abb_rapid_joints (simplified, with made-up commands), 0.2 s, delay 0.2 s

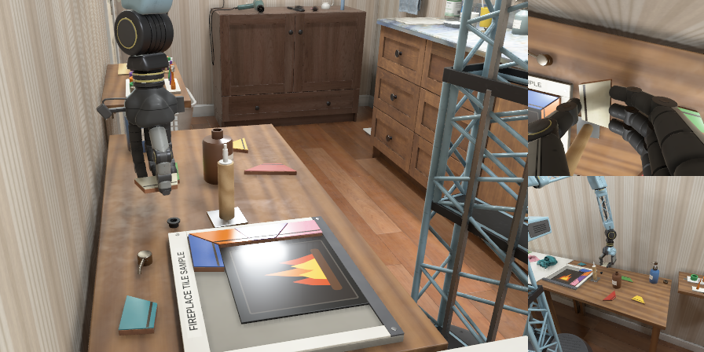R joints 31 66 -4 103 33 16 31, 568 -317 91, 2 9 -100, -9 -99 -9, 44, tips 0 -69 177, 30 -2 169, 0 -1 169, -30 -1 169. Torso joints 784. Camera 825 638 514, -43 -81 -41, -89 46 1
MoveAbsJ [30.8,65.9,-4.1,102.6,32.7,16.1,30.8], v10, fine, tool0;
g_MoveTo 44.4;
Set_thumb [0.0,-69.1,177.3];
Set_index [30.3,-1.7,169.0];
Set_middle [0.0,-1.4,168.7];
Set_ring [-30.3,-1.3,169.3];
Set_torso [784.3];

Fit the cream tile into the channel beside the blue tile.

MoveAbsJ [20.4,65.7,-1.3,106.1,20.3,13.1,18.0], v400, fine, tool0;
g_MoveTo 29.4;
Set_thumb [0.0,-53.8,178.4];
Set_index [30.3,-8.0,165.4];
Set_middle [0.0,-7.8,165.4];
Set_ring [-30.3,-6.9,166.6];
